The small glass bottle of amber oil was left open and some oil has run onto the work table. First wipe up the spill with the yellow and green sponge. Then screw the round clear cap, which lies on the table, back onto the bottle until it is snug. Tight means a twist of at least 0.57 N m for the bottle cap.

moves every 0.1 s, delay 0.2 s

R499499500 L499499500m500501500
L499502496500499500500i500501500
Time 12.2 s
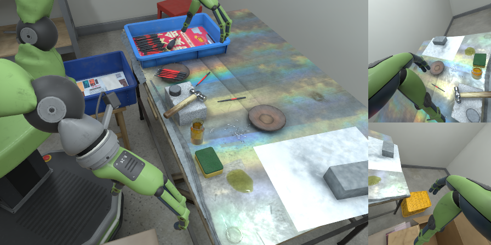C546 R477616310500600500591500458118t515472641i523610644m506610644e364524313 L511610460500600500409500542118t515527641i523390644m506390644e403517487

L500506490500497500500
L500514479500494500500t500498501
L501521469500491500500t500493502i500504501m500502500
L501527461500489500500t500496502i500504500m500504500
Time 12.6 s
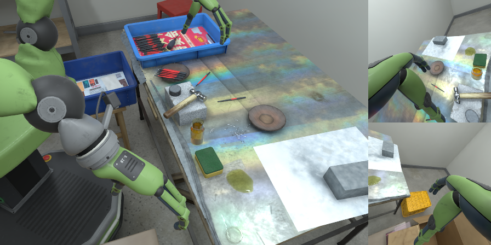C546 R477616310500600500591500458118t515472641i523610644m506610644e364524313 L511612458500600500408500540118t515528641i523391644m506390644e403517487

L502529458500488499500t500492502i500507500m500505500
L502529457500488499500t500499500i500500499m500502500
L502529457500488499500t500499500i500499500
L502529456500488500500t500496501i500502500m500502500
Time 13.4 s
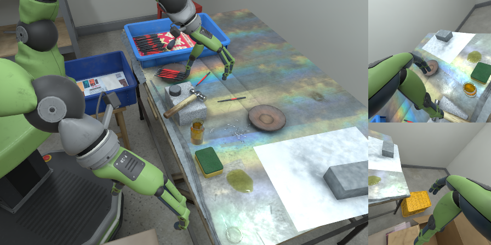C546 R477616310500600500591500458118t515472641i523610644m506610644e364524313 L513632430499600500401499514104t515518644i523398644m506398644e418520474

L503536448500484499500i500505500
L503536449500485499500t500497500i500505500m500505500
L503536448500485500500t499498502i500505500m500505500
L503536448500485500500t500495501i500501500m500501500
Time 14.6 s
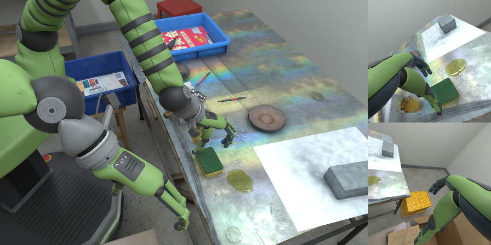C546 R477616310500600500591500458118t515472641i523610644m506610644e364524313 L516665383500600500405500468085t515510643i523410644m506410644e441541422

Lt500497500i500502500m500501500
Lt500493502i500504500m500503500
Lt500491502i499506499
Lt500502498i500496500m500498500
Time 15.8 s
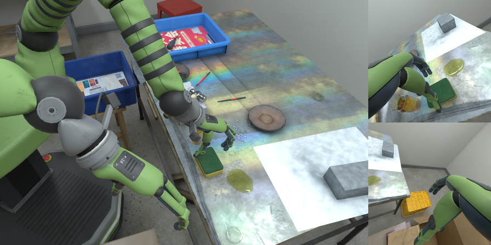C546 R477616310500600500591500458118t515472641i523610644m506610644e364524313 L516666382500600500406500466080t515506644i523410644m506411644e441543420

L498531502t500496501i500502500m500501500e510518488
L499533502t500498500i500502500m500502500
L499530501t500498501i500502500
L499524501t500493502i500506500m500504500
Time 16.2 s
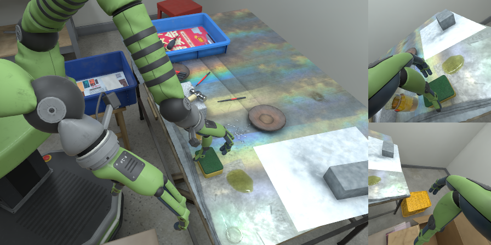C546 R477616310500600500591500458118t515472641i523610644m506610644e364524313 L515674382499600501406500466077t515504644i523413644m506412644e443545418

L499515501t500498500i500501500m500501500
Lt500495501i500503500m500502500
Lt500503499i500499500
Lt500498500i500503500m500503500
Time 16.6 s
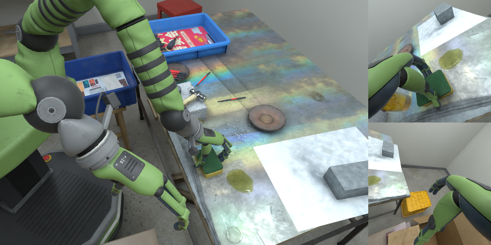C546 R477616310500600500591500458118t515472641i523610644m506610644e364524313 L515681382499600500406500466071t515501645i523416644m506415644e445551414

Lt500492501i500508500m500508500
Lt500488502i500512500m500512500
Lt500495501i500503499m500502499
Lt500484502i499510498m500505498
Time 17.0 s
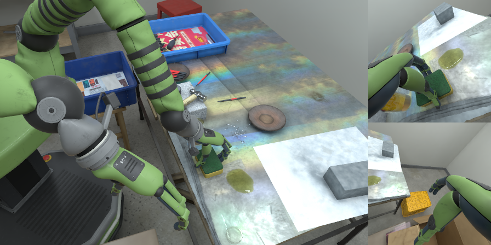C546 R477616310500600500591500458118t515472641i523610644m506610644e364524313 L515682382499600500406500466061t515497645i523421644m506420644e445551414

Lt501473502i499516496m500508497
Lt501471502i499517496m500510498
Lt501475501i499515497m500510499
Lt501484501i499510499m500509500
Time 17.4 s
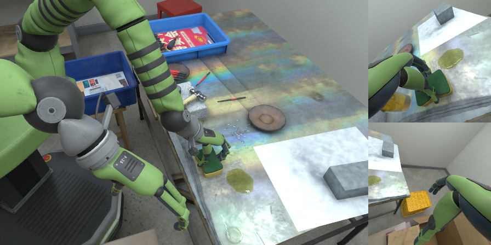C546 R477616310500600500591500458118t515472641i523610644m506610644e364524313 L515682382499600500406500466042t515485647i523431642m506426642e445551414

Lt501491500i500507500m500507500
Lt501495500i500505500
Lt500497500i500504500m500504500
Lt500497500i500503500
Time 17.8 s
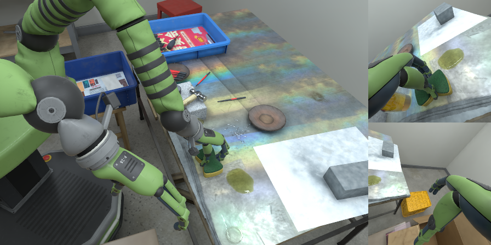C546 R477616310500600500591500458118t515472641i523610644m506610644e364524313 L515681382499600500406500466033t515481647i523434643m507431643e445551414

Lt500498500i500503499m499503499
Lt500497500i500503499
Lt501497500i500502499
L500498500t501497500m500503499
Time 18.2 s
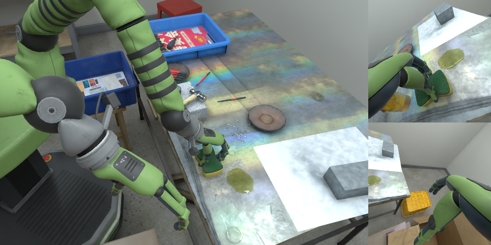C546 R477616310500600500591500458118t515472641i523610644m506610644e364524313 L515682382500600500406500466039t514486646i523432644m506431644e445551414

L503489496500501499500
L508480490499503499500
L520481477499508500500t500497500
L531488465500512500500
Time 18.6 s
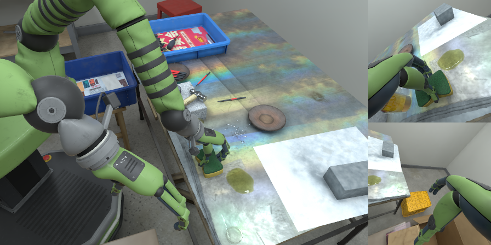C546 R477616310500600500591500458118t515472641i523610644m506610644e364524313 L516680382500600500406500467041t515487646i524431644m506430644e445551414

L538499459500514500500m500503499
L536505460500514500500t500497500i499503499
R499499500 L525514473499510500500
L514520486
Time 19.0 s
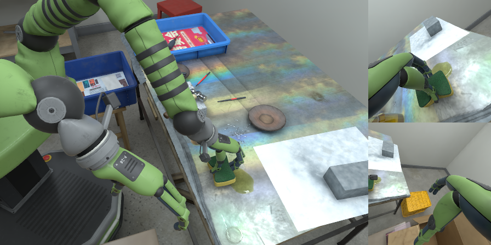C546 R477616310500600500591500458118t515472641i523610644m506610644e364524313 L526677370500600501402500480041t515487646i524431644m506430644e448554415

L512519497i500503500
R498500502t500501500 L517511502t500497500
R498505507504498499500i500499500m500499500 L523506504500500499500
R498512513508495497500t500502501i500497500m500497500 L527504505m500502500
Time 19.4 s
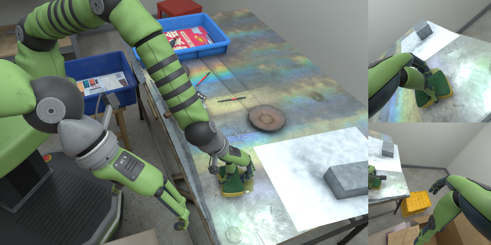C546 R476616310500600500591500458118t515472641i523610644m506610644e364524313 L532682364499600500401499486043t515488646i523431644m506430644e453563412

R498519520513492496500 L528504506
R497524525516490495500t500503501i500498500m500498500 L528503507
R497528529518489494500i500498500m500498500 L527503508
R496530529519489494500t500503501i500497500m500497500 L523502508
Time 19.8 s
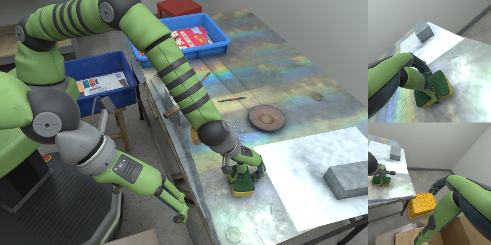C546 R476619314502600507593501462118t515474642i523608644m506608644e363525311 L540683365500600500401500487043t515489646i523431644m506430644e457569414

R496530530519489493500t500504501i500498500m500499500 L510502510
R497530530519489494500t500508502i500496500m500498500 L495503510
R497530531519489493500t500502500i500499500m500499500 L482503507e495487501
R497530530519489494500t500504501i500496501m500497500 L475503503
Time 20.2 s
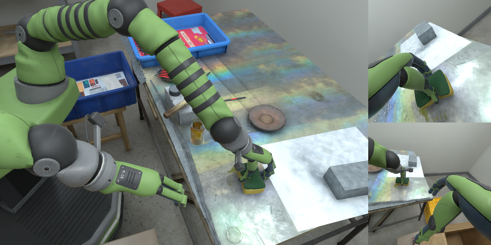C546 R476630326507595531597500477111t515479643i523605644m506606644e364530302 L548683367500600500401500486044t515489646i523431644m506430644e460574416

R497531530520489493500t500499499i500498500 L471502499
R497530530520488493500t500501499i500496500m500495500 L469502497
R498531530520488493500t500499500i500500499m500499500 L469502496
R498530531520489494500t500507501i500496500m500497500 L470501497
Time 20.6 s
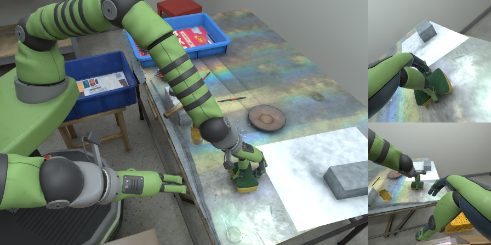C546 R475641338508585552599497490104t515483643i523601644m506603644e367545285 L541683368500600500401500486043t515488646i523430645m506429645e458568416

R498530530519489494500t500502500i500498500 L476492498
R498530530519489494500t500501500i500498500m500499500 L483483501
R498530530519489493500t500497499i500499500m500498500e503618477 L480479512500495500500
R498531531519489494500t499500502i500495500m500495500e503617490 L472481524500490500500
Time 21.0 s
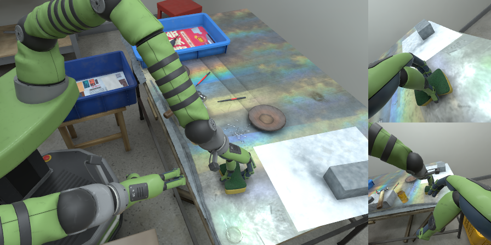C546 R475651349506571570600490502097t516487644i523598644m506599644e369576266 L532682367500600500401500486043t515488646i523430645m506429645e453563413

R498529531518490494500t500503499e502612502 L463489535500486500500
R499528529517490494500t500502501m500495500e500605511 L459498539500484501500
R499521523514493495500t500505500m500499500 L467509532500487501500
R499515516510495497500t500506503i500496500m500498500 L479516521
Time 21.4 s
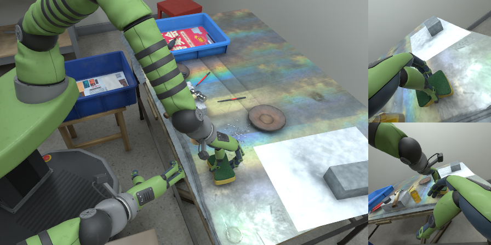C546 R474660360500554584598482512092t515487644i523593644m506595644e369614261 L522676375501600500403501475043t515488646i523430645m506429645e448553415

R499507509t500500499i500499500m500499500 L491516510
Rt500500499 L496509504501499500500
Rt500499497i500502500
L499501501
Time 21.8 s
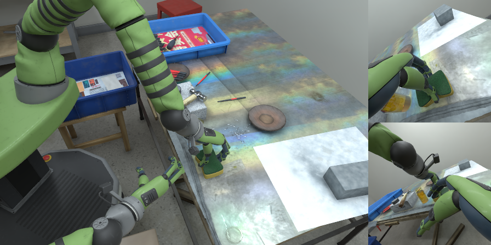C546 R474665365497544590596477515089t515488645i523591644m506593644e369636265 L516681382500600500406500467043t515488646i523430645m506429645e445550414

hold
hold
hold
hold
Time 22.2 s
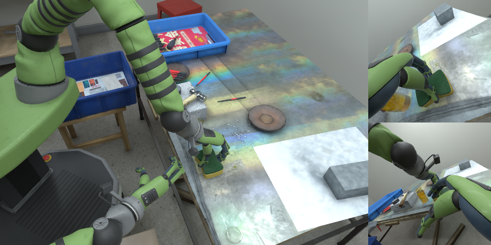C546 R474665365497544590596477515089t515489643i523592644m506593644e369637265 L516681382500600500406500466043t515488646i523430645m506429645e445551413

R499499502
hold
hold
hold
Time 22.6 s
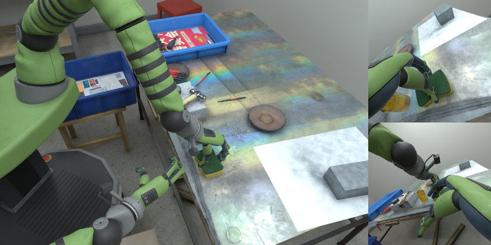C546 R474665365497544590596477515089t515489643i523592644m506593644e369637265 L516681382500600500406500466043t515488646i523430645m506429645e445551413

L504489501500501500500
L512481500500504500500
L529480497500510500500
L543489494500515500500
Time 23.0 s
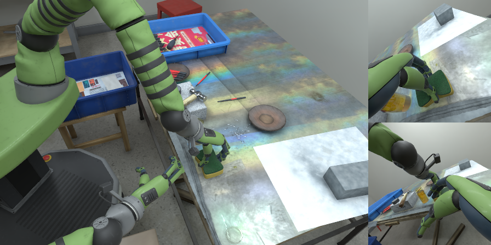C546 R474665366497544590596477515089t515489643i523592644m506593644e369637265 L516681382500600500406500467043t515488646i523430645m506429645e445551414

L545503494499515500500
L537513496499512500500
L523518498499508500500
L514519500
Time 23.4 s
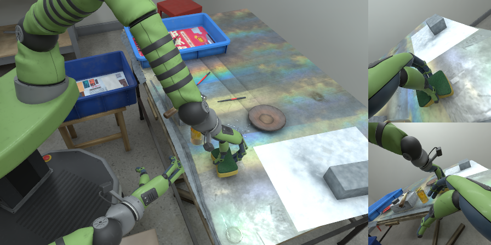C546 R474665366497544590596477515089t515489643i523592644m506593644e369637265 L529677380499600501402500482043t515488646i523430645m506429645e449553419

R499499500 L512513502
L515507503
L518504504
L520502505
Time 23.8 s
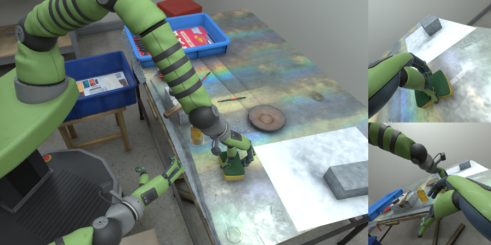C546 R473664366497544590596477515089t515489643i523592644m506593644e369636265 L535682379499600500401499487043t515489646i523431644m506430644e454560419

L517496504
L512490504500499499500
L498483503500497499500
L482479502500495499500e489480502
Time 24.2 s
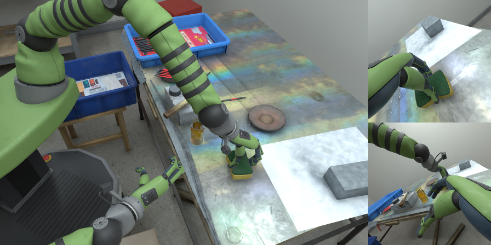C546 R474665365497544590596477515089t515489643i523592644m506593644e369637265 L542682380499600500401499487044t515489646i523431645m506430645e457563421

L461482502500492499500
L447490503500489500500
L439498503500487500500
L442503503500487500500
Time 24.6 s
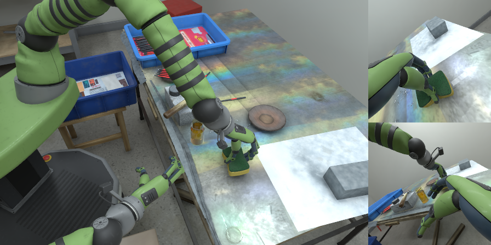C546 R474665365497544590596477515089t515489643i523592644m506593644e369637265 L535676381500600500402500480043t515488646i523430645m506430645e454557422

L457511503501490500500
L475517502
L489516501
L496509502
